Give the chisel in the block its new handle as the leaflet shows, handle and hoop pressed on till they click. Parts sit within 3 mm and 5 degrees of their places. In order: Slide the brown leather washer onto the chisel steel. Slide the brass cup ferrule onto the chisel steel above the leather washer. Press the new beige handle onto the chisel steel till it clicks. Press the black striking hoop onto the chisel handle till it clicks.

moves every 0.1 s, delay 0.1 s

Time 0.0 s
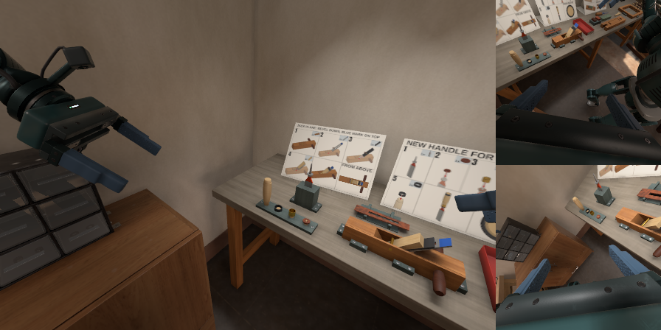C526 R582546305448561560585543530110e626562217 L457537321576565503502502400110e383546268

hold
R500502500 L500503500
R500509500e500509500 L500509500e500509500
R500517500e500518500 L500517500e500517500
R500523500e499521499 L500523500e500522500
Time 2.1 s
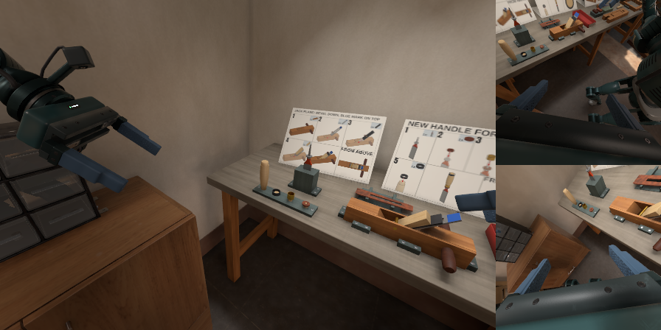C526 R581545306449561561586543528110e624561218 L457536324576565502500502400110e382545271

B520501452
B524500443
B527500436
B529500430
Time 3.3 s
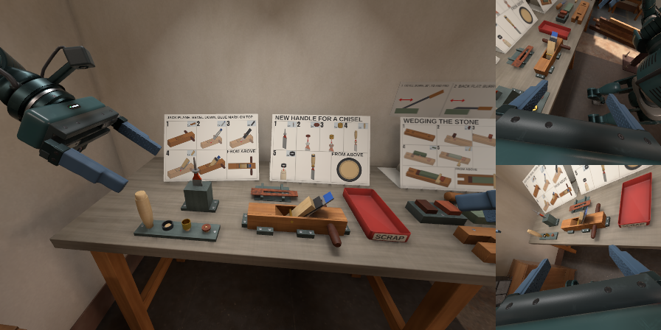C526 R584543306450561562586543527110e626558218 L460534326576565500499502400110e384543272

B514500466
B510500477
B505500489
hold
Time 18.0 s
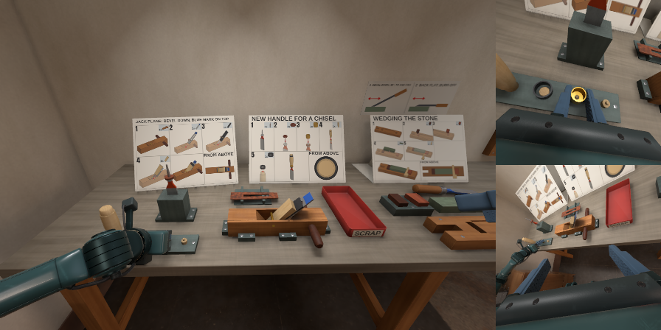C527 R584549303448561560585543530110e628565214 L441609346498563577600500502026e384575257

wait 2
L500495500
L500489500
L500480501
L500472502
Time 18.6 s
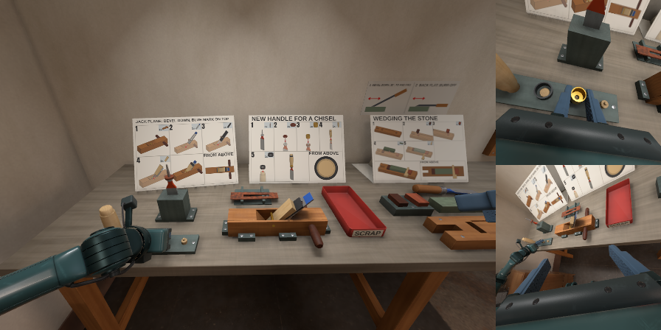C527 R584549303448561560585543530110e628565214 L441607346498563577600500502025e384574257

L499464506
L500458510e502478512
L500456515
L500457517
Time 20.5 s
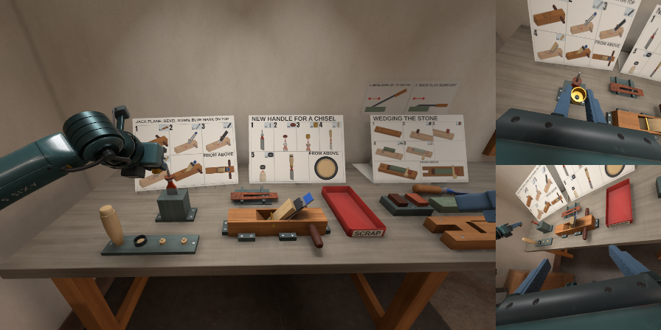C527 R584549303448561560585543530110e628565214 L441563361498564577600500502025e390553271

hold
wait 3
L500500505
L500500512
L500500518
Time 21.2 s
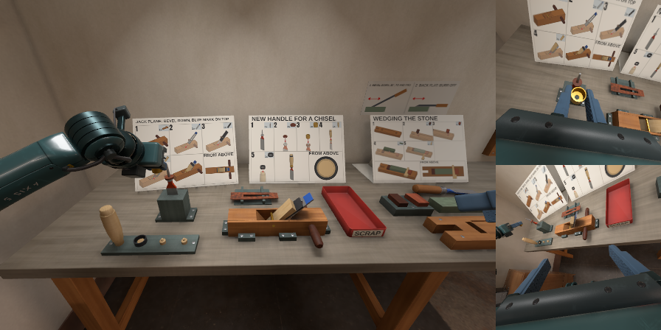C527 R584549303448561560585543530110e628565215 L440563363498564577600500502025e391553271

L500500522
L500500524
L500500523
L500502518
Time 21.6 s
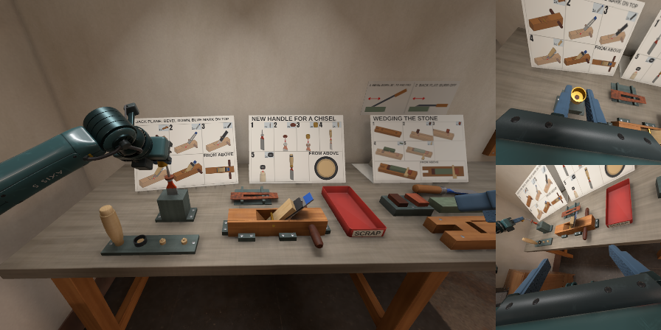C527 R584549303448561560585543530110e628565214 L440563373498564577600500502025e395553275

L499504512
L499508506
L500511502
L500513500
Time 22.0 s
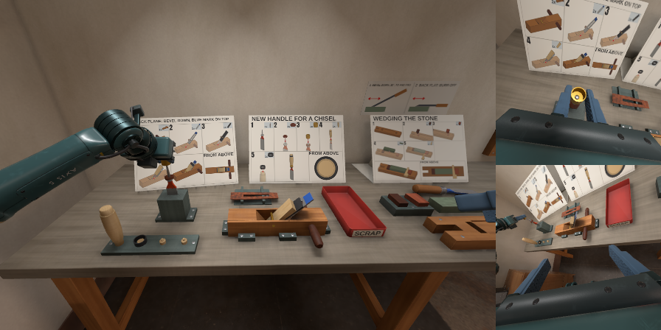C527 R583549303448561560585543530110e628565214 L440566377498564577600500502025e398553278

L500514500
L500514500
L500513500
L500511500
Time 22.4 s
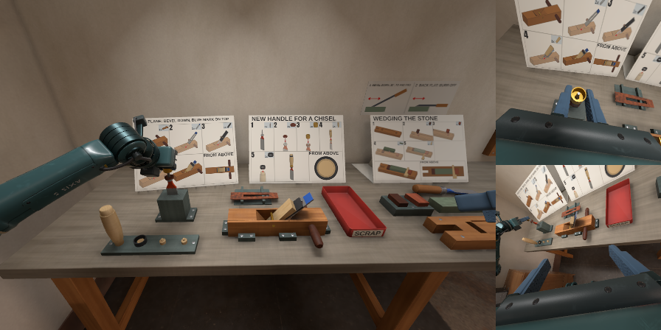C527 R584549303448561560585543530110e628565214 L440572377498564577600500502025e398556277

L500509500e498502498
L500507500e498501498
L500504500e499501499
hold
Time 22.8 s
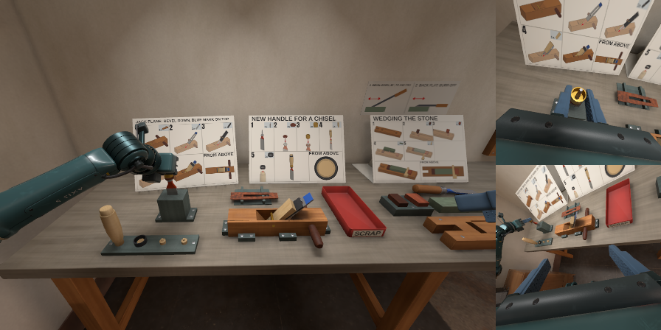C527 R584549303448561560585543530110e628565214 L440576377498563577600500502025e398558277

hold
hold
L500501500500500500516
hold
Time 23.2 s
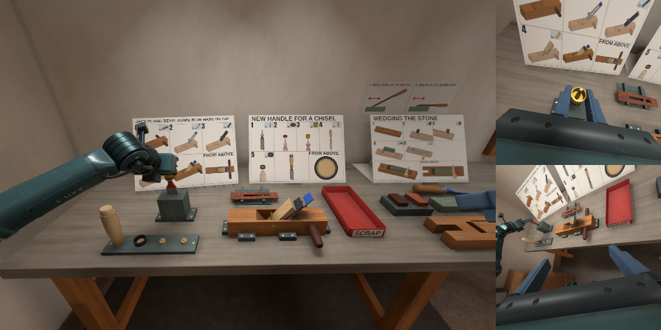C527 R584549303448561560585543530110e628565215 L440576377498563577600500502025e398558277

hold
hold
hold
hold
L500500494
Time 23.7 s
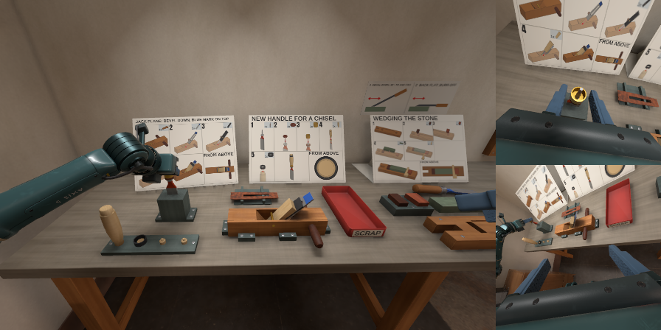C527 R584549303448561560585543530110e628565215 L440576377498563577600500502041e397558276

L499500487500499500506
L494500477
L487500469500499500500
L475501465500498500500
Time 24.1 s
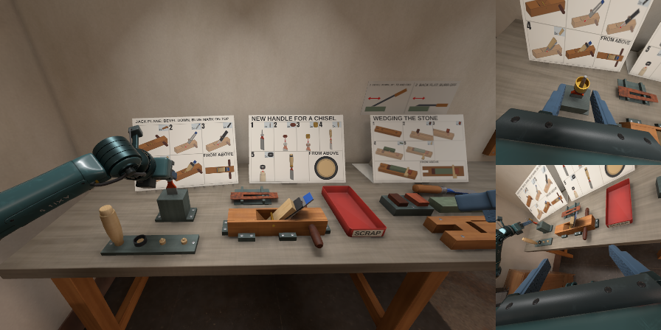C527 R583549303448561560585543530110e628565214 L438576370497563577600501503047e394559273

L465502465500498500500
L460503465500498499500
L460503466500498499500
L463503469500498500500e477495460
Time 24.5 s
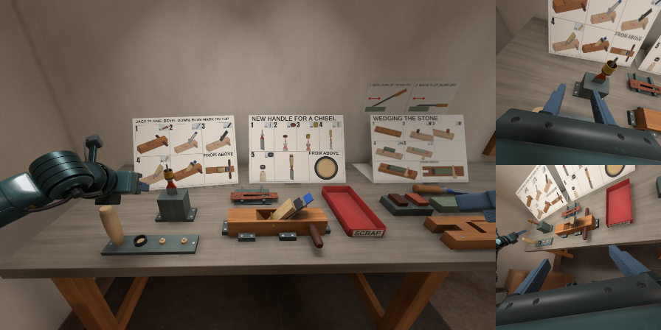C527 R584549303448561560585543530110e628565215 L423577354495563578600500506047e381560258

L469502475e483493466
L478501482499499500500
L487501489
L495501495500499500500
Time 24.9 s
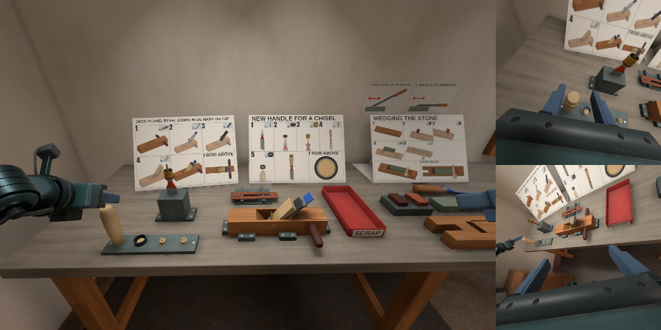C527 R584549303448561560585543530110e628565215 L412577344494563577600500508047e373558243

L498500499
hold
hold
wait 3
L500503501
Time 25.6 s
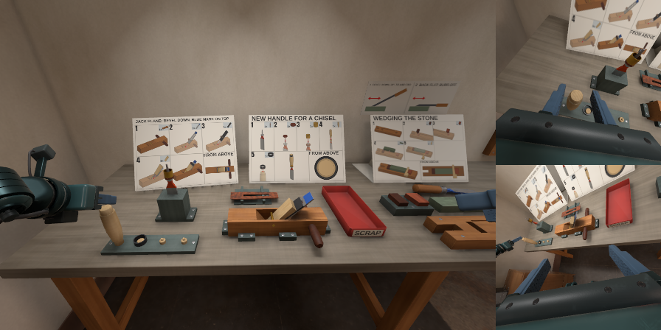C527 R584549303448561560585543530110e628565215 L411577343493563577600500509047e372558241

L500507503500500500495
L500512504
L500514504500500500491
L500512503
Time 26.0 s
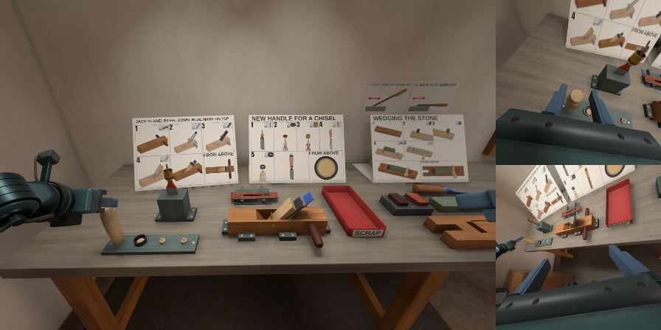C527 R584549303448561560585543530110e628565215 L411581345493563577600500509039e372559242

L500509501
L500505500
hold
hold
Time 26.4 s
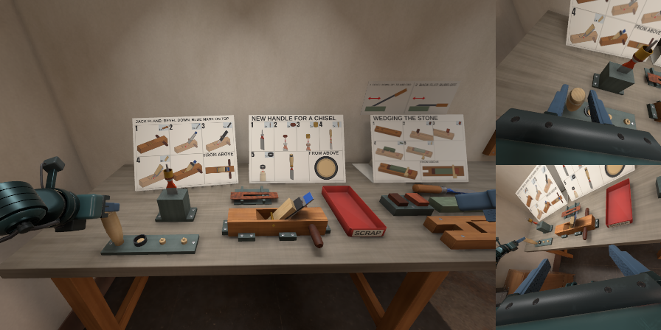C527 R584549303448561560585543530110e628565215 L411584345493563578600500509038e373561242

L500500500500500500462
hold
hold
hold
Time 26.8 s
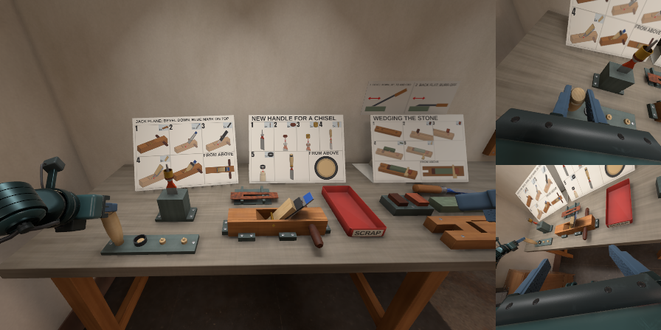C527 R584549303448561560585543530110e628565215 L411584345493563578600500509027e373561242

hold
hold
L500495500
L500489500
L500481500
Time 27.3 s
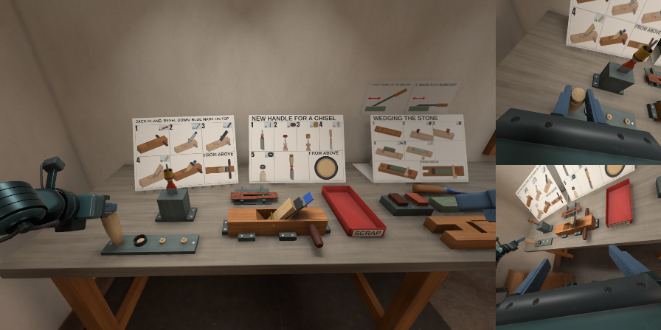C527 R583549303448561560585543530110e628565215 L411583345493563577600500509026e373560242

L501473501
L505465505
L509461510
L515461516e512484528
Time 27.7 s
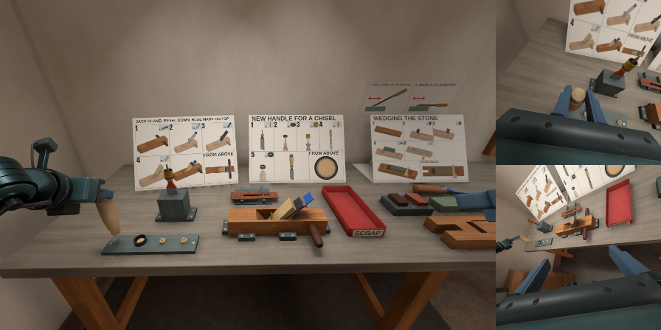C527 R584549303448561560585543530110e628565215 L412572346493563577600500509026e373557245

L520463521e515482531
L522464524
L522464524
L523465524
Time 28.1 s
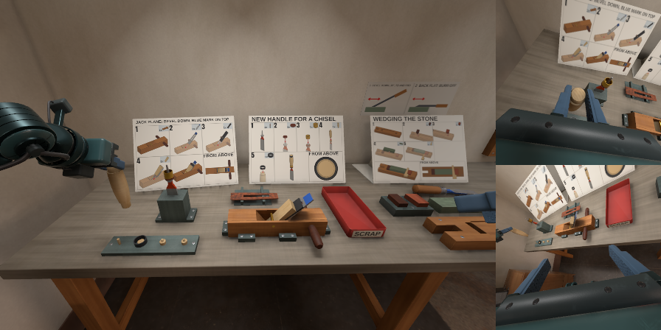C527 R584550303448561560585543530110e628565214 L419556355493563577600500509026e380550258

L523465524
L524468526
L525472527
L524482525
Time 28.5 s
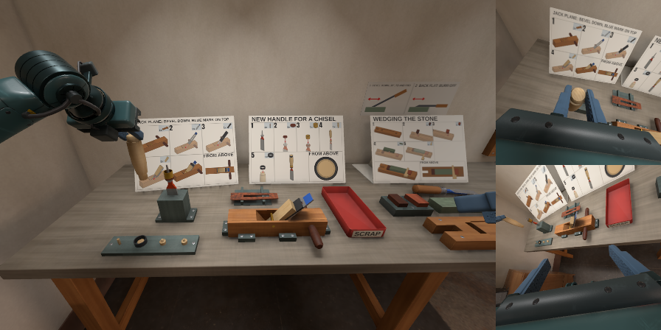C527 R584550303448561560585543530110e628565214 L430541366493563577600500509026e392542272

L522491523
L515498517
L509500510
L504500504
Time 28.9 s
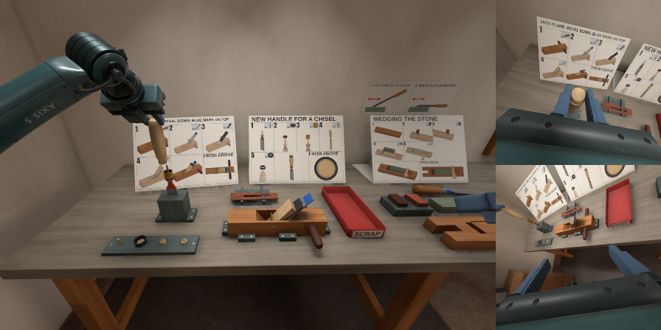C527 R584550303448561560585543530110e628565214 L439536376493563577600500509026e404537280

hold
hold
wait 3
L500502500
L501505501
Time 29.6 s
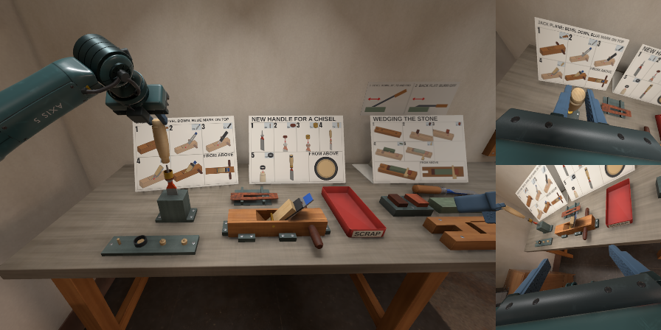C527 R584550303448561560585543530110e628565214 L440536377493563578600500509026e405537281

L501508501
L500509500
L499509500
L499508500
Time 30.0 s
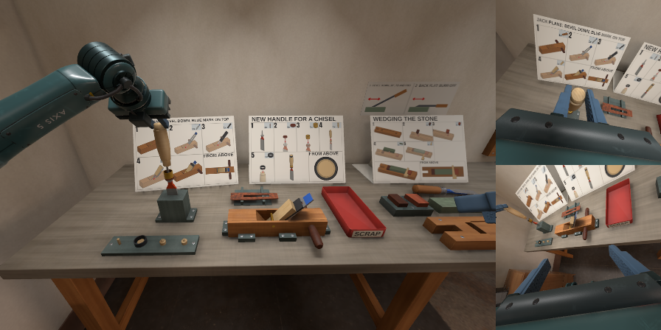C527 R584550303448561560585543530110e628565214 L440539377493563578600500509026e404539281

L500505500
hold
hold
L500505500
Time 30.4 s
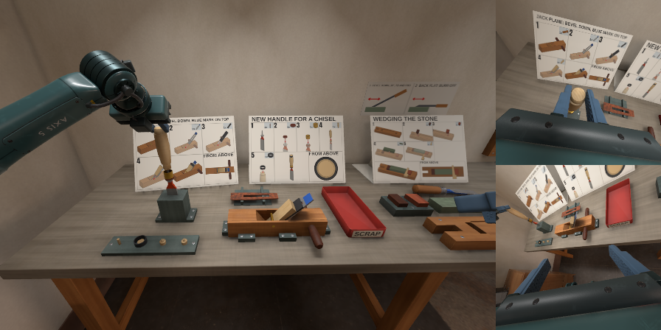C527 R584550303448561560585543530110e628565214 L440542377493563578600500509026e404540281

L500511500
L500513500
L500512499
L500510499
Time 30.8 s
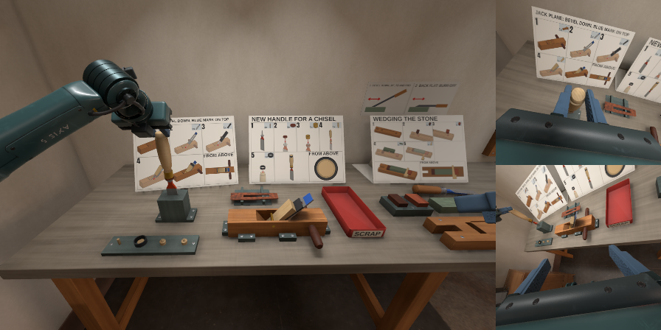C527 R584550303448561560585543530110e628565214 L440546377493563578600500509026e403542280

L500508500
hold
hold
hold
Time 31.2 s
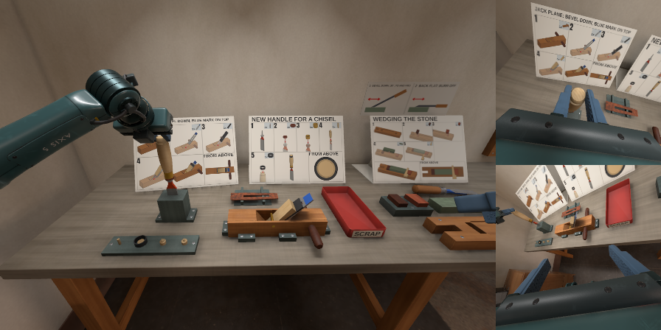C527 R584550303448561560585543530110e628565214 L440548377493562578600500509026e402544280

L500506501
L500509501
L500512501
L500515501
L499516501
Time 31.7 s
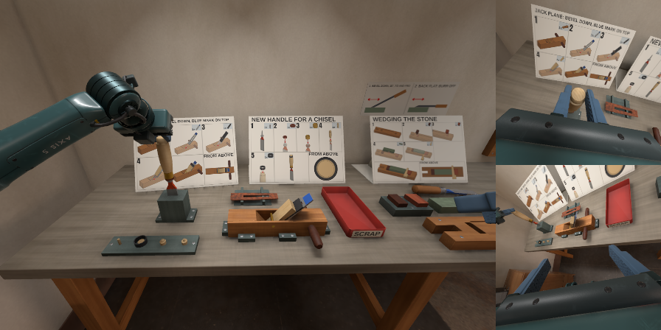C527 R584550303448561560585543530110e628565215 L440548377493561579600500509026e401544280

L499516501
L500516501
hold
L500512501
L500507501
L500502501
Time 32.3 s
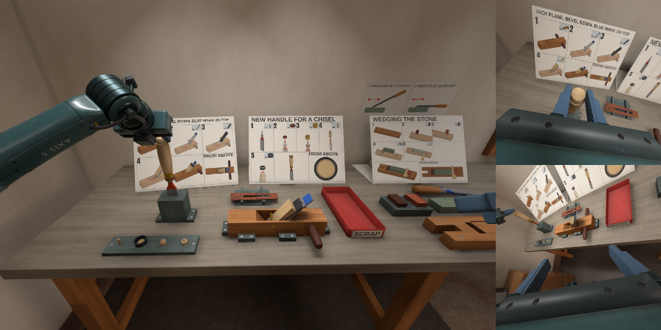C527 R583550303448561560585543530110e628565215 L440549377493560580600500509026e401545280

L500498501
L501496501
L501494500
hold
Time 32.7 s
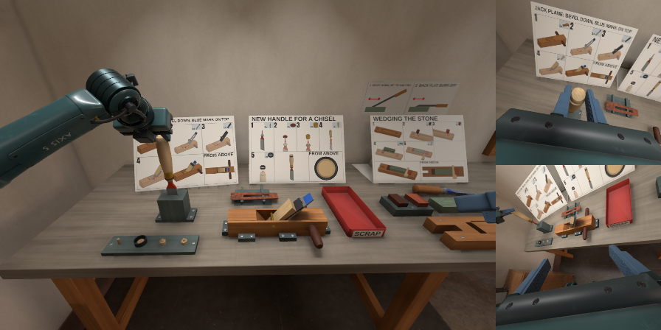C527 R584550303448561560585543530110e628565214 L440548377493563577600500509026e402543280

hold
hold
L500501500
L500503500
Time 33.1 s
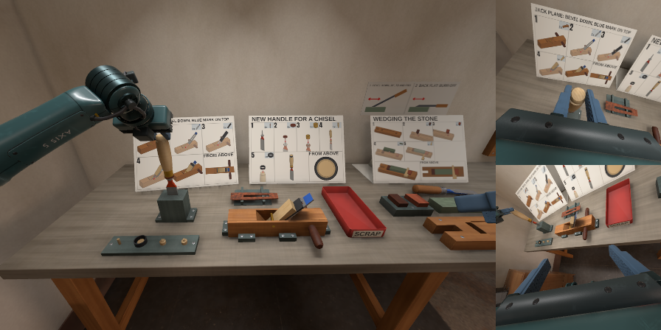C527 R584550303448561560585543530110e628565214 L440547377493563577600500509026e402543280

L500503500
L500502499
L500501499
L500501500500501500519
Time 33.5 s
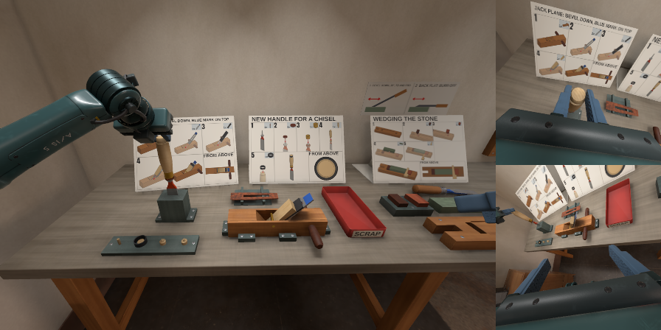C527 R584550303448561560585543530110e628565214 L440548377493563578600500509026e402544280

hold
L500501500
hold
hold
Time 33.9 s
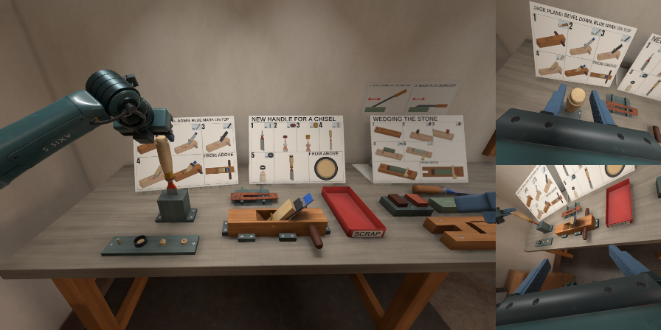C527 R584550303448561560585543530110e628565214 L440549377494563578600500508045e402544280

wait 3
L500500495500500500503
L501501488500500500507
L500505478
L498512471
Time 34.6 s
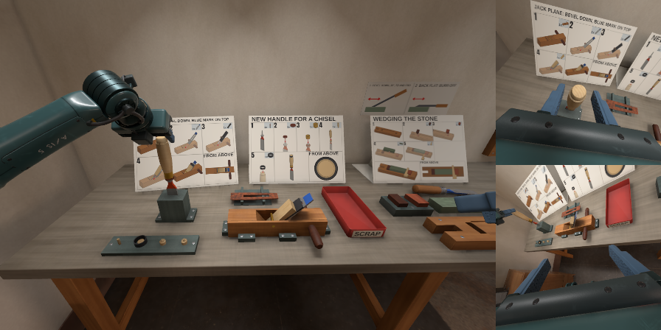C527 R584550303448561560585543530110e628565214 L440549375493563578600500508053e400544279

L494526472
L489540477
L486547480499501500500
L486547482
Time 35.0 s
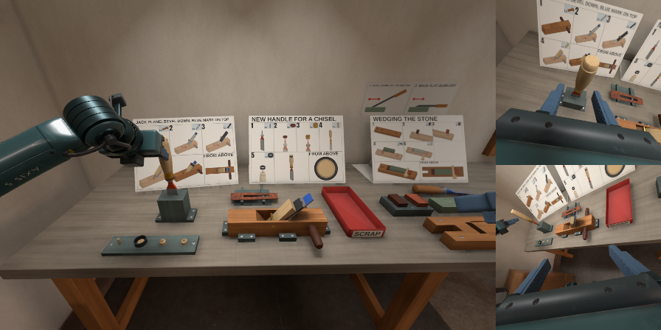C527 R584550303448561560585543530110e628565214 L438560363493563578600500508052e391551271

L487547482e481519476
L487548482
L486547482500501500500
L486546482
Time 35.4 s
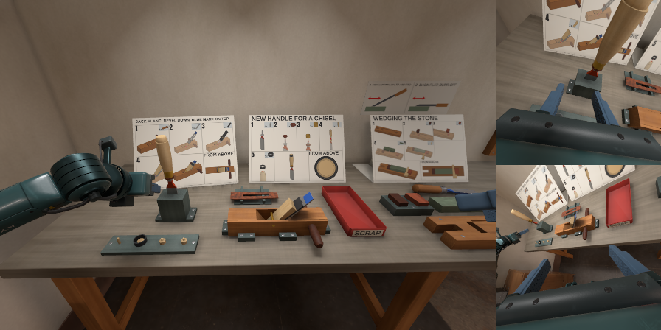C527 R584549303448561560585543530110e628565215 L432580355494563578600500507052e383560261

L488541484499501500500
L491534487
L493524491
L496515494
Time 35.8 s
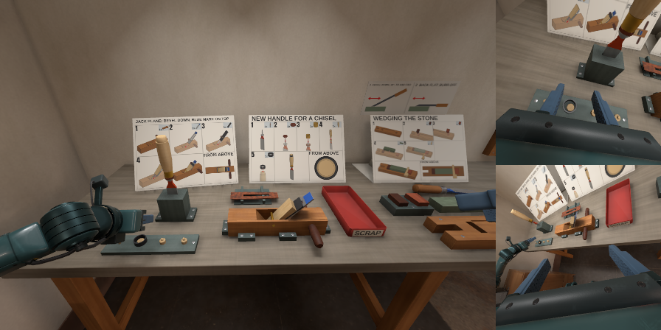C527 R584549303448561560585543530110e628565215 L426598348495563577600501506052e378567251

L498507497
hold
hold
hold
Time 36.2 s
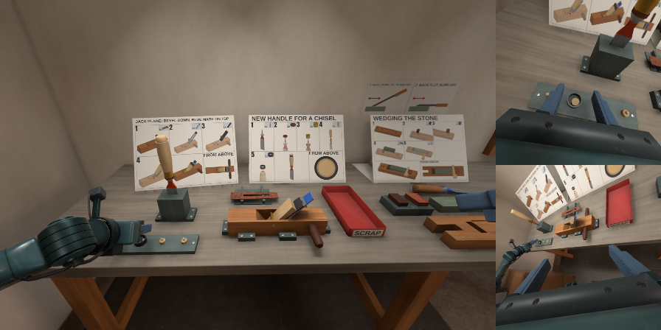C527 R584549303448561560585543530110e628565215 L425602346495563577600501506052e377569248

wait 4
L500504501
L500510501500500499496
L499517500e500503498
L499520500500500500496
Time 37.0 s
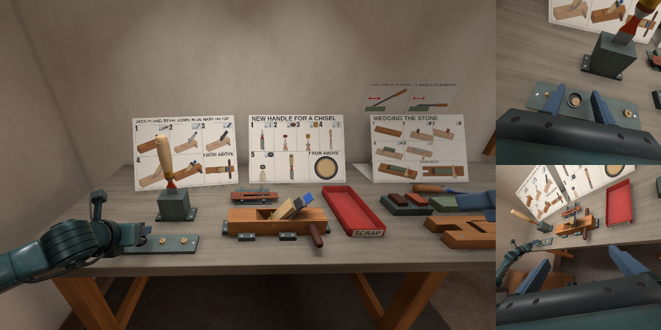C527 R583549303448561560585543530110e628565215 L425605346496563577600500506048e377570248

L499517500
L500512500
L501506500
hold
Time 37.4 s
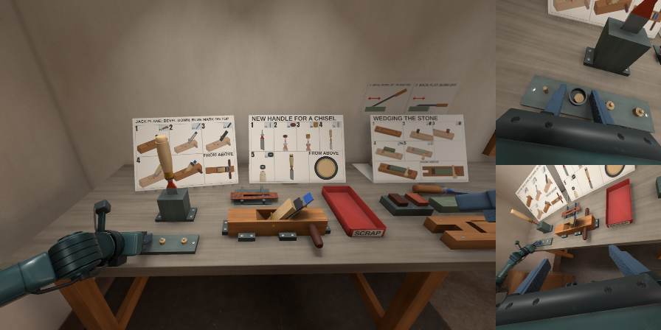C527 R584549303448561560585543530110e628565215 L425611346495563577600500506044e378572248

hold
L499500500500500500460
L499500500500500500460
L500500500500500500460
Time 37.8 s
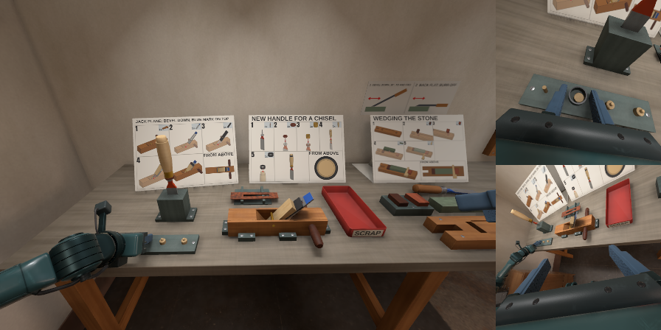C527 R584549303448561560585543530110e628565215 L425612346496563577600500506037e378572248

L500500500500500500467
hold
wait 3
L500495500
L500488500
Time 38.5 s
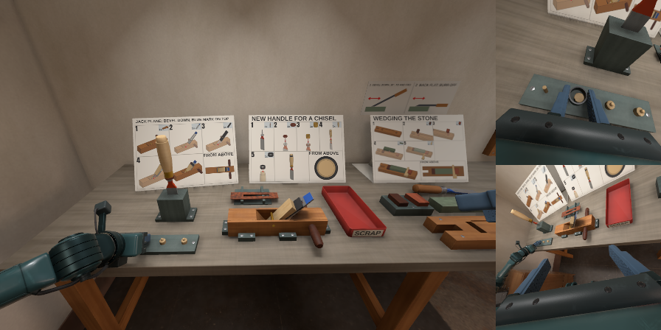C527 R584549303448561560585543530110e628565215 L425612346496563577600500506032e378572248

L501478501
L502468501
L503459503
L505454506e501481511
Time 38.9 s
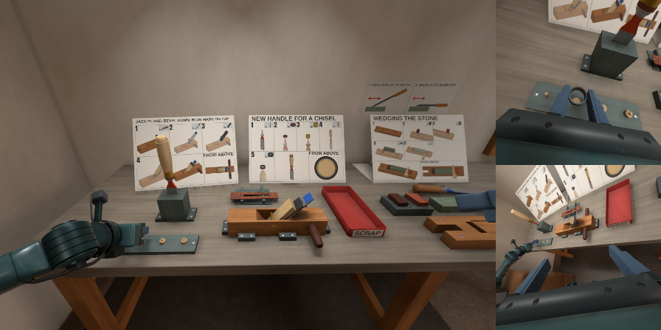C527 R584549303448561560585543530110e628565215 L425602347496563577600500506032e377569249

L509452508e504479516
L511452510e507480519
L512453512e510482521
L513454513e512480522
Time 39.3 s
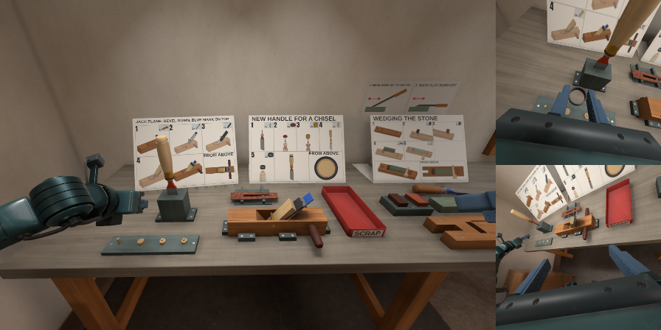C527 R584549303448561560585543530110e628565214 L429582350496563577600500506032e379560255

L514454513
L514453513
L513453514
L513455515
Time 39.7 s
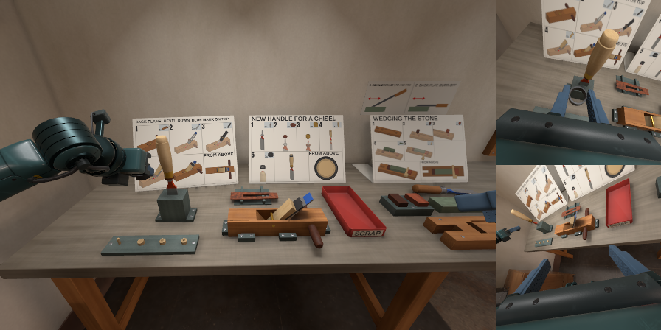C527 R584549303448561560585543530110e628565214 L435561356496564577600500506032e385551265

L512459522
L510466530
L506480533
L502491532
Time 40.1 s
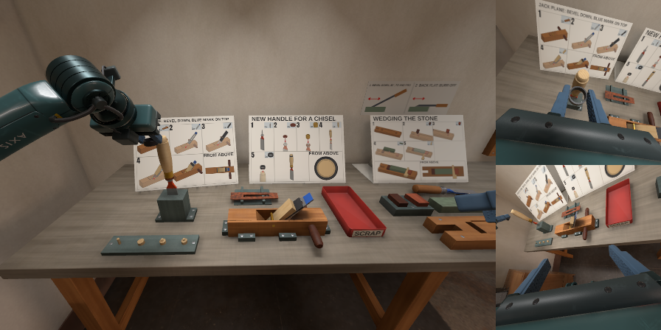C527 R584549303448561560585543530110e628565214 L440543366496564577600500506032e396541275

L499499525
L499501516
L499501507
L499501502
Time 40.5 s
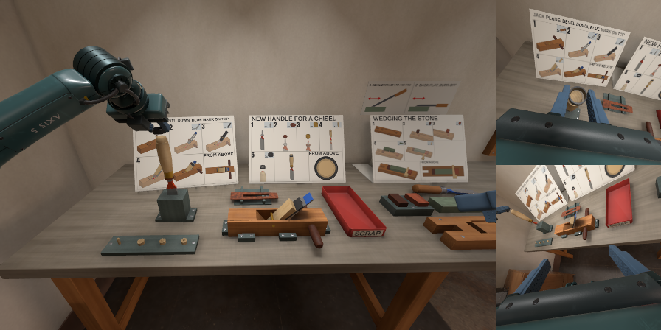C527 R583549303448561560585543530110e628565214 L440541376496564577600499506032e403539280

hold
hold
hold
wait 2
L500502500
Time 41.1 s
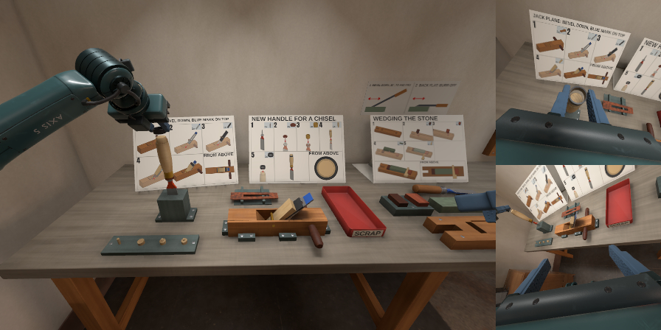C527 R584549303448561560585543530110e628565214 L440541377496563577600500506032e403539280

L500505500
L500506500
L500506500
L500507500
